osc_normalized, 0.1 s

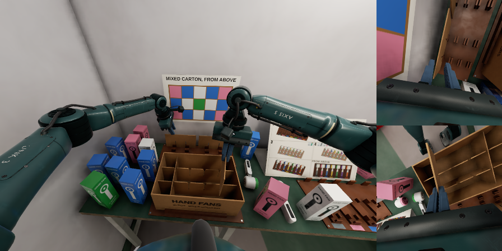R 416 -97 227, -20 4 -98, 20 98 0, 2. L 654 140 143, 26 -21 -94, -97 -1 -26, 24. Base. Head 5 36. Camera 116 8 575, 81 7 -59, 9 -100 0

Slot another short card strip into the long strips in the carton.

[-0.001, 0.001, -0.028, 0.000, 0.000, 0.000, 1.00, 0.009, -0.030, -0.019, 0.000, 0.000, 0.000, 0.65, 0.000, 0.000, 0.000, 0.000, 0.000]
